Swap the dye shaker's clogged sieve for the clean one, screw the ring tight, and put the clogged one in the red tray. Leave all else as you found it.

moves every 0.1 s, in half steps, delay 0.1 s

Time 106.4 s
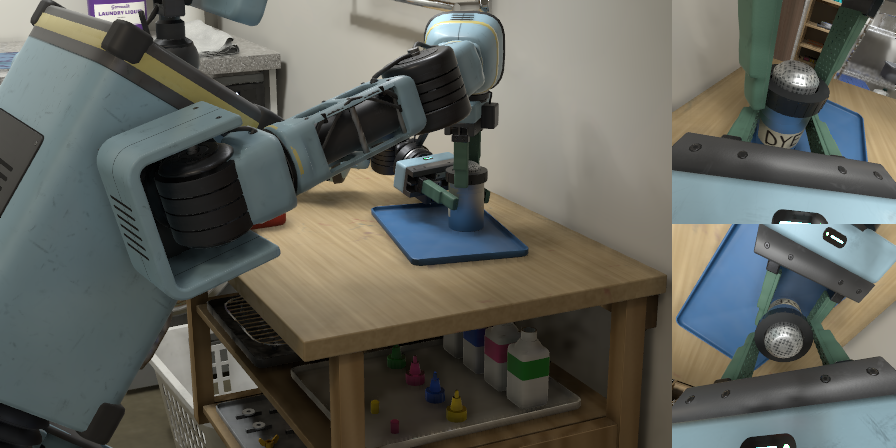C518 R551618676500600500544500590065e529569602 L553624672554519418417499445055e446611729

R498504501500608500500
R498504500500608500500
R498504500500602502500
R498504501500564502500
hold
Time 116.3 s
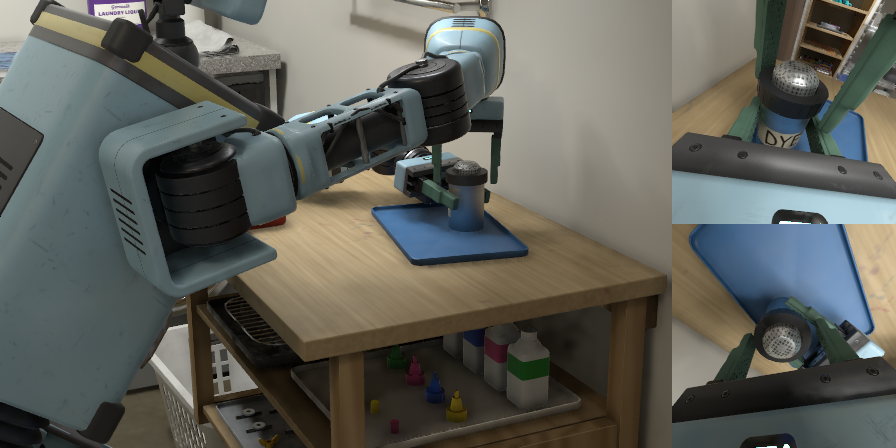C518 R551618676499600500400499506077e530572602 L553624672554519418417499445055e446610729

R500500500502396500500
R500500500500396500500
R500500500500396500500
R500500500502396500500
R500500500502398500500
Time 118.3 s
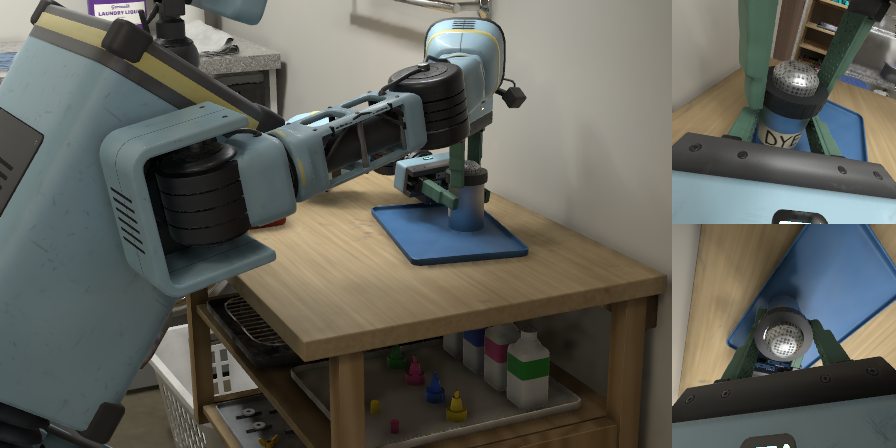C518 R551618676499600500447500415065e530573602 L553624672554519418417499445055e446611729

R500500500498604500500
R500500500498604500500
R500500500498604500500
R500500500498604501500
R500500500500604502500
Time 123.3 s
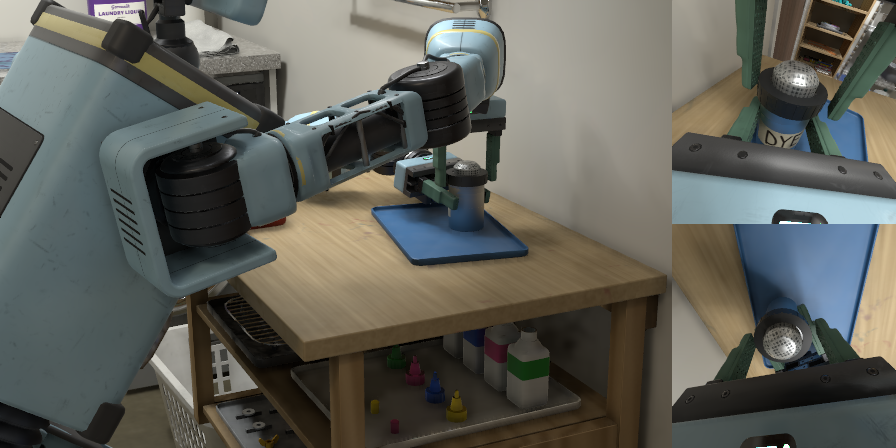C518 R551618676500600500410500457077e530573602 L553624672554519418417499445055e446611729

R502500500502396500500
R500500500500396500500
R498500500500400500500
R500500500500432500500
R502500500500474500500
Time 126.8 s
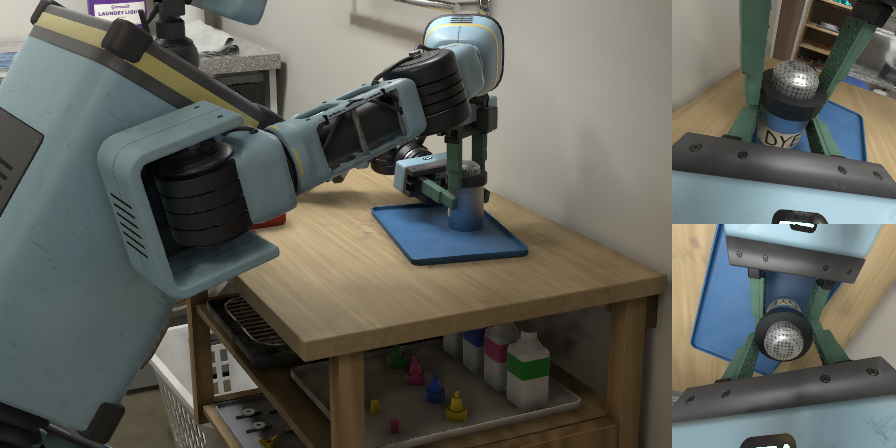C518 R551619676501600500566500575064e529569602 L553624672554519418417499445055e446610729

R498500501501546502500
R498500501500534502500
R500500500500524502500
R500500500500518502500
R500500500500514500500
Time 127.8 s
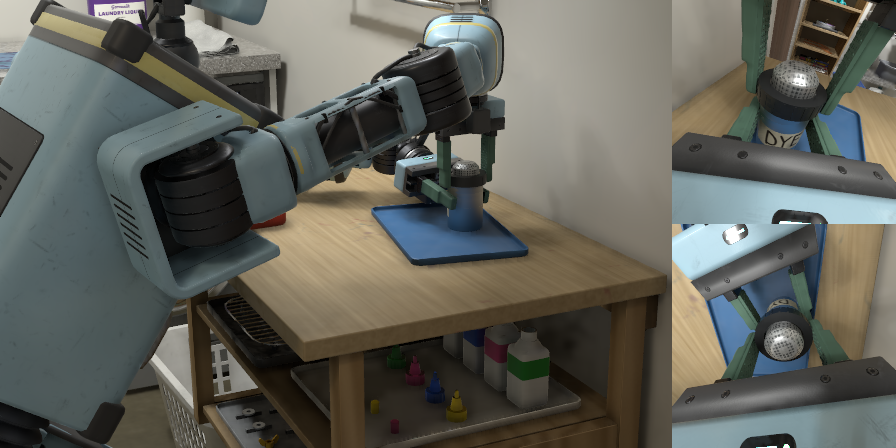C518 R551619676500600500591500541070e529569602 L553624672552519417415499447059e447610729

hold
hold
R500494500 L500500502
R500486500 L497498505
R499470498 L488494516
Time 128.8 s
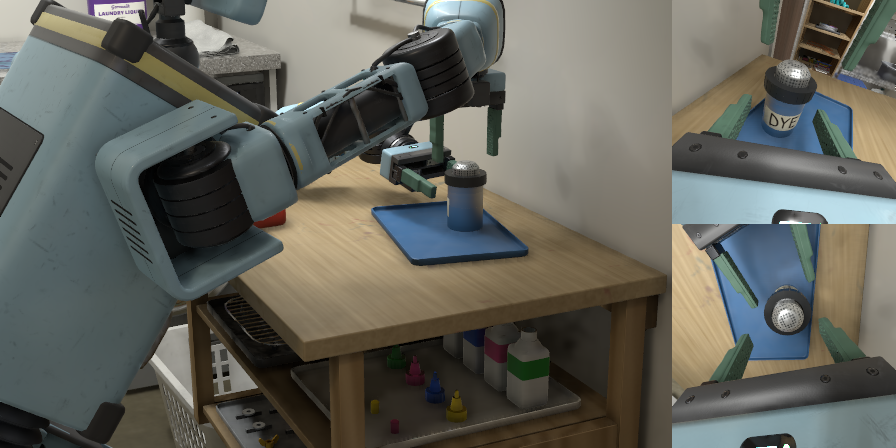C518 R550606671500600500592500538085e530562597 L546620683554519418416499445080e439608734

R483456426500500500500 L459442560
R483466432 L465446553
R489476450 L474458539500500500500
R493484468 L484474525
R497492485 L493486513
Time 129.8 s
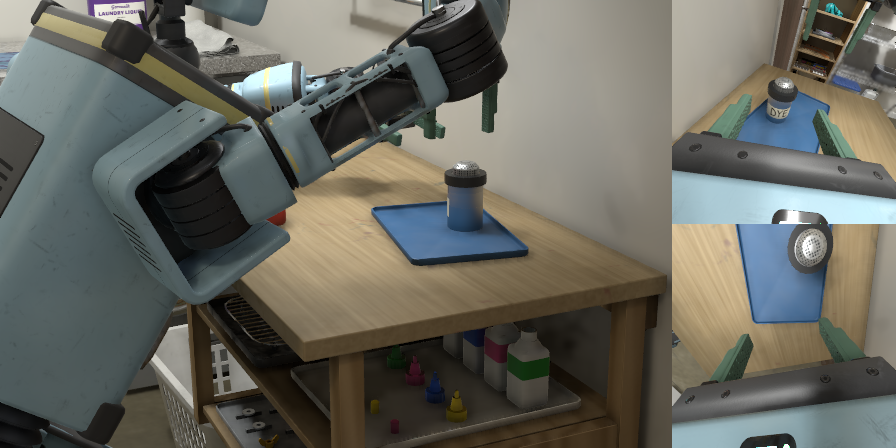C518 R545594651500600500592500538085e536552576 L535604700554519418416500445080e428601741

hold
hold
hold
hold
hold
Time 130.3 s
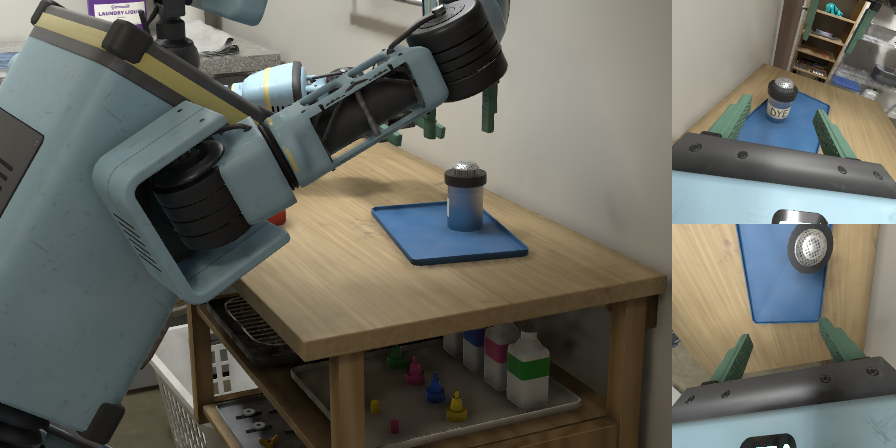C518 R545594651500600500592500538085e536552576 L535604700554519418416500445080e428601741

done
